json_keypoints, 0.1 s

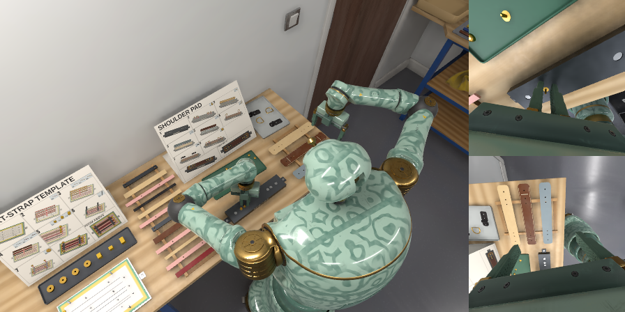R 394 -284 245, 0 0 -100, -94 -34 0, 110. L 361 106 34, -15 10 -98, -57 -82 0, 14. Base. Camera -149 390 1277, 50 -24 -84, -47 -88 -3
{"right": {"points": [393.5, -284.0, 364.8, 455.1, -261.6, 245.1, 332.8, -305.8, 244.5]}, "left": {"points": [378.7, 94.0, 152.2, 351.0, 92.3, 34.2, 370.7, 120.6, 34.2]}, "base": [0.0, 0.0, 0.000]}

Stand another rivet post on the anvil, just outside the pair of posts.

{"right": {"points": [393.4, -283.9, 364.9, 454.9, -261.5, 245.2, 332.6, -305.6, 244.6]}, "left": {"points": [379.1, 94.0, 164.8, 351.4, 92.3, 46.8, 371.1, 120.5, 46.8]}, "base": [0.2, -0.1, 0.000]}
